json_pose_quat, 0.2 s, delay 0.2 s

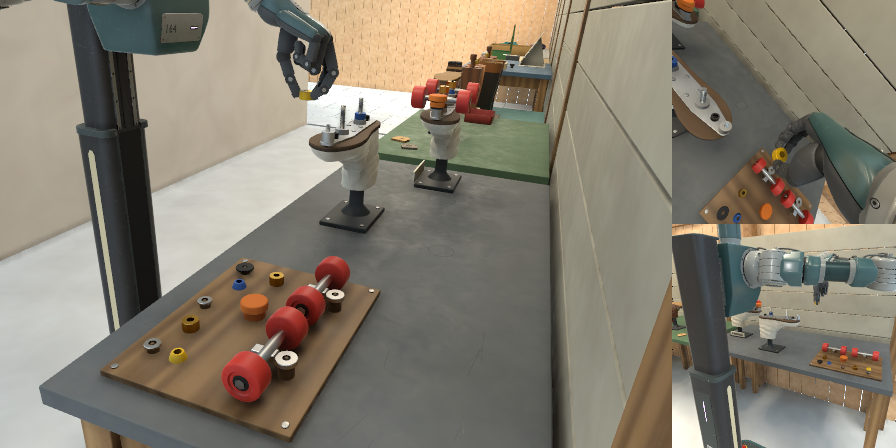R 482 -184 1076, 1 0 -100, 95 31 1, 14, tips 15 33 123, 24 62 125, 6 62 124, -10 43 56, -22 41 51. Base. Camera 814 -921 1199, -32 86 -40, 93 36 5
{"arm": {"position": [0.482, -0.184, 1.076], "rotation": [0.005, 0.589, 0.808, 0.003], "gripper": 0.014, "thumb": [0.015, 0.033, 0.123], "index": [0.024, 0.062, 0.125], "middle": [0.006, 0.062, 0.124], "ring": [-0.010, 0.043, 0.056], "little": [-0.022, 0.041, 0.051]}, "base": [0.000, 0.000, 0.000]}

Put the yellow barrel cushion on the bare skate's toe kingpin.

{"arm": {"position": [0.480, -0.082, 1.089], "rotation": [0.004, 0.657, 0.754, 0.003], "gripper": 0.000, "thumb": [0.017, 0.050, 0.117], "index": [0.022, 0.054, 0.122], "middle": [0.006, 0.053, 0.120], "little": [-0.021, 0.041, 0.051]}}
